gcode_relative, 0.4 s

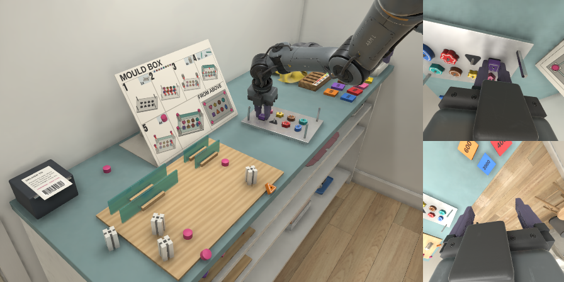R 619 -169 197, 0 0 -100, 0 -100 0, 94. L 592 255 31, 19 -18 -97, 69 72 0, 24. Base. Camera -431 673 655, 81 -18 -57, -21 -98 1

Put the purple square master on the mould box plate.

T2 G91 G1 X0.0 Y0.0 Z-2.2 A0.0 B0.0 C0.0 S39.4
